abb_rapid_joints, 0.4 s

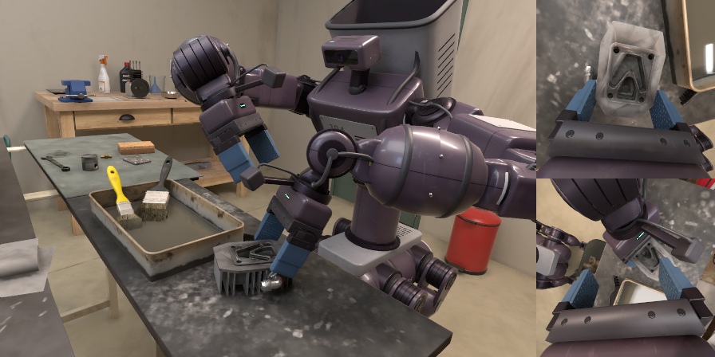R joints 132 20 -72 47 -56 82 -65, 760 200 173, -29 50 -82, 87 50 -1, 94. L joints 85 77 -43 107 75 -73 26, 766 266 48, 39 -17 -91, -41 -91 0, 82. Torso joints 90. Camera 1103 620 326, -63 -71 -31, -76 64 7
T_ROB_R: MoveAbsJ [131.7,20.3,-72.0,46.7,-56.3,82.3,-64.6], vmax, fine, tool0;
T_ROB_R: g_MoveTo 94.0;
T_ROB_L: MoveAbsJ [85.4,77.1,-43.5,107.1,74.7,-73.2,26.3], vmax, fine, tool0;
T_ROB_L: g_MoveTo 81.9;
Set_torso [90.1];

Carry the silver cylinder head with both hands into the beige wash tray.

T_ROB_R: MoveAbsJ [130.1,19.1,-72.6,47.5,-57.3,80.1,-64.5], vmax, fine, tool0;
T_ROB_L: MoveAbsJ [80.3,84.2,-41.5,109.5,85.8,-66.9,5.6], vmax, fine, tool0;
T_ROB_L: g_MoveTo 71.1;
